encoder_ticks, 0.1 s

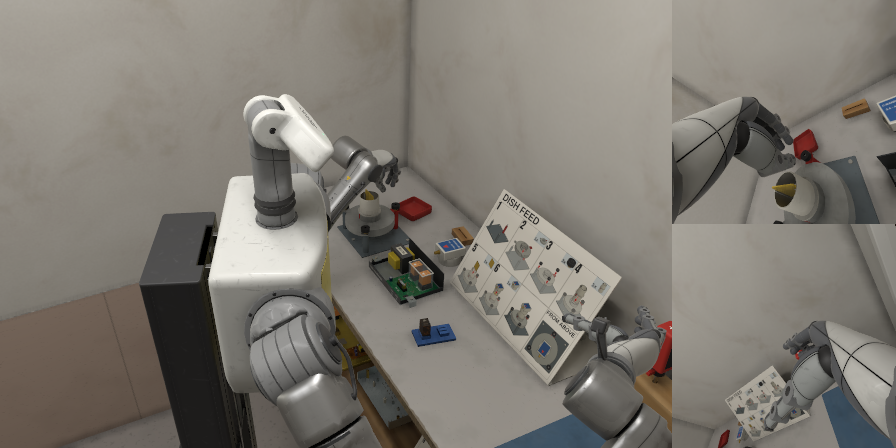R joints 30 42 -5 110 -97 57 -116, 579 -105 436, -7 97 -24, 99 4 -12, 104, tips 9 -10 133, 25 112 135, 7 113 135, -11 113 131. L joints -12 26 50 121 19 -77 4, 303 749 201, 11 29 -95, -73 -62 -27, 14, tips 16 -36 134, 26 -66 135, 7 -65 135, -11 -43 71. Torso joints 810. Base. Camera 145 -897 1165, 0 83 -55, 100 -3 -4
2384,2521,1991,3301,947,2698,731,104,9,-10,133,25,112,135,7,113,135,-11,113,131,1907,2345,2618,3425,2268,1173,2093,14,16,-36,134,26,-66,135,7,-65,135,-11,-43,71,810,0,0,2048

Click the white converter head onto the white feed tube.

2383,2521,1991,3302,947,2698,731,104,9,-10,133,25,112,135,7,113,135,-11,113,131,2000,2256,2582,3436,2069,1187,2208,24,15,-29,134,26,-73,136,7,-72,136,-11,-43,71,810,0,0,2048
